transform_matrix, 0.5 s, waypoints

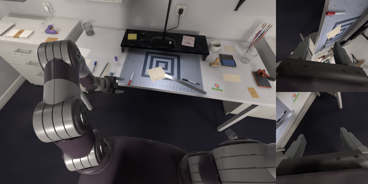R 235 -416 156, 64 -23 -73, -61 -74 -30, 94. L 468 196 138, 54 -47 -69, 80 6 59, 65. Camera 11 11 786, 55 9 -83, 17 -99 0
right matrix: 0.469 -0.609 0.640 0.235 -0.636 -0.736 -0.234 -0.416 0.613 -0.297 -0.732 0.156; gripper: 0.094
left matrix: 0.241 0.803 0.545 0.468 0.878 0.058 -0.474 0.196 -0.413 0.593 -0.692 0.138; gripper: 0.065

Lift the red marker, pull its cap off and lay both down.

right matrix: 0.469 -0.608 0.640 0.235 -0.636 -0.736 -0.234 -0.416 0.613 -0.298 -0.732 0.156
left matrix: 0.481 0.704 0.523 0.489 0.864 -0.282 -0.417 0.194 -0.146 0.652 -0.744 0.126; gripper: 0.061
